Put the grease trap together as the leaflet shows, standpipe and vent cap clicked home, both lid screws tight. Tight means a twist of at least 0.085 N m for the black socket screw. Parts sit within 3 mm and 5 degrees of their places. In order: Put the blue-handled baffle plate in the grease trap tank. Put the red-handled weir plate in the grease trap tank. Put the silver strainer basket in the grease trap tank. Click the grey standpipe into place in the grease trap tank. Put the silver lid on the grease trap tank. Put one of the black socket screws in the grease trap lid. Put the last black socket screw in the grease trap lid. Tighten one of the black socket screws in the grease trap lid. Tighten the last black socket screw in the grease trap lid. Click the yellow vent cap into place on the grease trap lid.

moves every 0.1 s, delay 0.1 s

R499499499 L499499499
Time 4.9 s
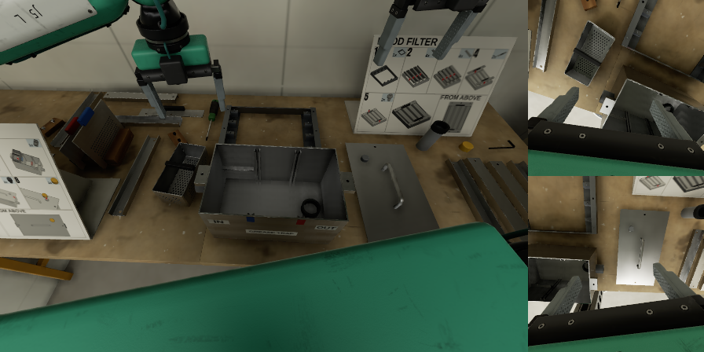C555 R568546348499600500599501516110e632488279 L465567339500600500599500517110e381532306 E490556

E510499
E534496
E568493
E599490
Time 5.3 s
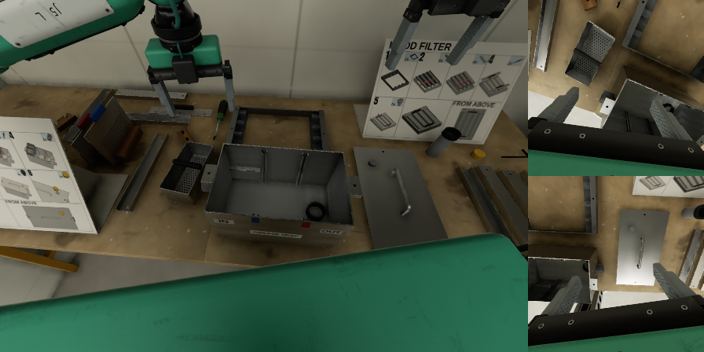C555 R577546342499600500600501509110e635488269 L473567342500600500600500510110e386532315 E494555

R499499498 E617488
E618488
E601490
E568493
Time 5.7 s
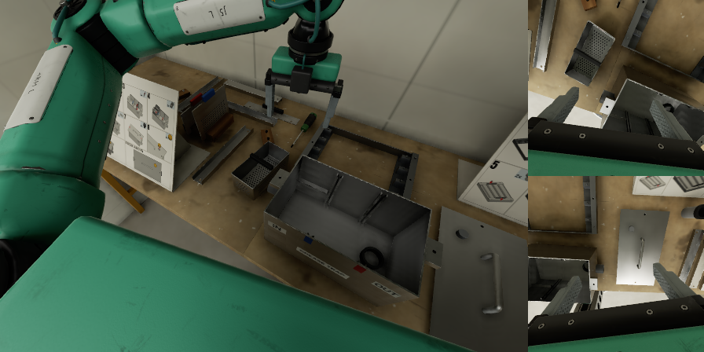C552 R619547294499600500592501462110e636489202 L526568341500600500593500463110e437533357 E521553

hold
hold
hold
hold
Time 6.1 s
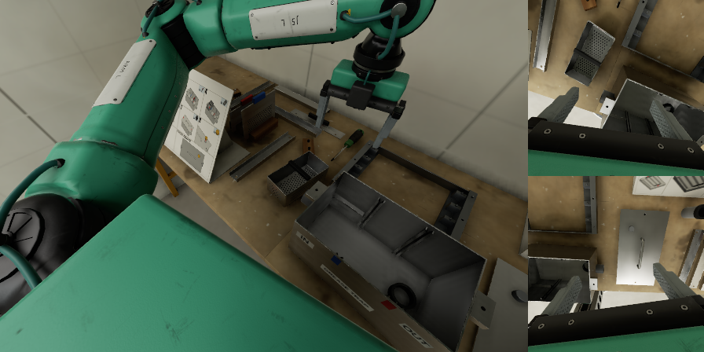C551 R628547272499600500584501446110e629489178 L544569335500600500585500447110e460533366 E531552

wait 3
R499496499 L498497499
R499489499e500490503 L499490499e500492500
R498481499e500481503 L499481499e501483500
R498475499e500477503 L498475499e501478500
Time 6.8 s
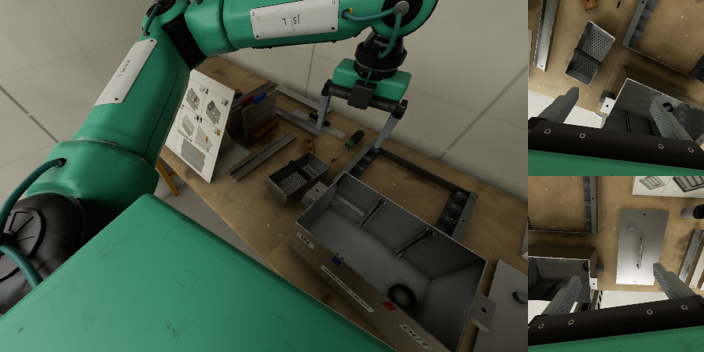C551 R628546271499600500584501446110e628489178 L545568334500600500585500447110e460533366 E531552

R498473499e500478503 L498474499e501478500
R499476500e500478503 L499476500e501479500
R499479500e500478503 L499479500e500480500
R499479500e500479503 L498479500e500480500
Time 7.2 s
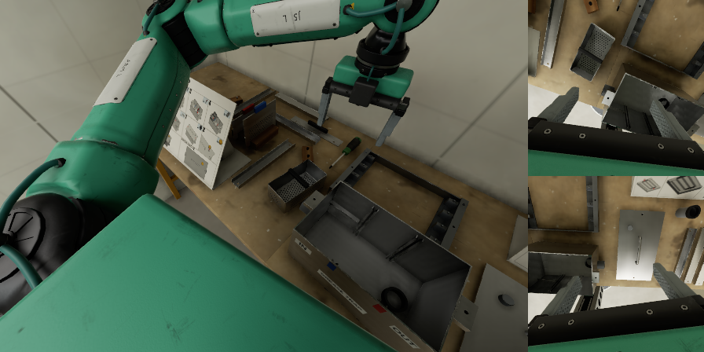C551 R628545271499600500584501446110e628488178 L545567334500600500585500447110e460531366 E531552

R498479500e500479503 L498479500e500481500
R498480499e501480503 L498481499e501482500
R498485499e502481503 L499486499e500484501
Re502488503 L499493500
